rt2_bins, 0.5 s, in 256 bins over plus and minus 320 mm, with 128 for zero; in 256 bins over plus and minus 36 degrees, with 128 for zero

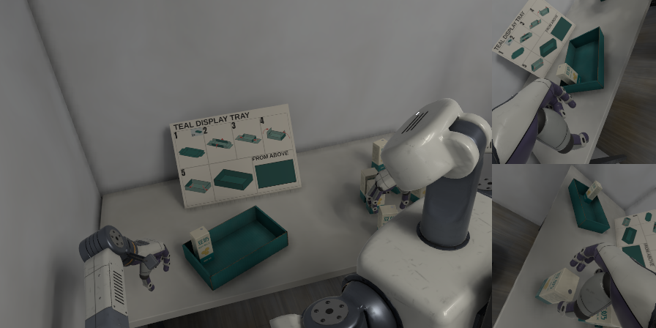R 379 -314 121, 0 0 -100, 59 81 0, 62, tips 15 8 124, 23 86 126, 6 85 125, -10 40 66, -22 39 60. L 557 332 172, 0 0 -100, -47 88 0, 30, tips 15 -15 125, 15 -78 125, 6 -44 74, -10 -40 66, -22 -39 60. Base. Camera -222 536 987, 70 -45 -56, -60 -80 -11

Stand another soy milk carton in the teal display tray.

0 128 128 121 128 128 130 129 128 130 128 128 125 128 128 125 128 128 128 128 128 128 128 128 128 128 128 128 128 174 128 128 128 128 128 128 128 128 128 128 128 128 128 128 128 128 128 128
